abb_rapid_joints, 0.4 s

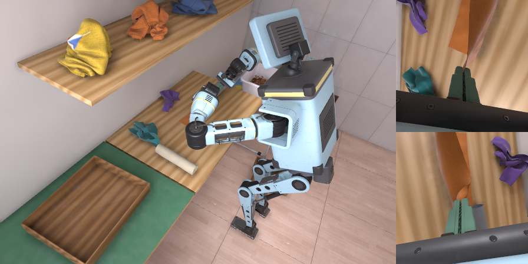R joints 115 37 -95 114 -113 61 165, 519 -64 165, 36 35 -87, 91 6 40, 2. L joints 102 47 -79 122 60 -82 -14, 507 168 162, 40 -10 -91, -92 -6 -40, 2. Torso joints 398. Base. Camera -97 1198 1149, 35 -63 -69, -82 -57 10
T_ROB_R: MoveAbsJ [115.2,37.0,-95.1,114.2,-112.8,60.5,165.3], vmax, fine, tool0;
T_ROB_R: g_MoveTo 1.7;
T_ROB_L: MoveAbsJ [102.2,46.8,-79.1,121.6,60.0,-82.5,-13.8], vmax, fine, tool0;
T_ROB_L: g_MoveTo 1.7;
Set_torso [397.7];
Set_base [0.0,0.0,0.0];

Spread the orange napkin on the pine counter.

T_ROB_R: MoveAbsJ [105.6,38.8,-93.7,122.4,-125.3,64.7,172.4], vmax, fine, tool0;
T_ROB_R: g_MoveTo 0.0;
T_ROB_L: MoveAbsJ [96.8,48.6,-83.8,129.4,50.7,-81.6,-6.5], vmax, fine, tool0;
T_ROB_L: g_MoveTo 0.0;
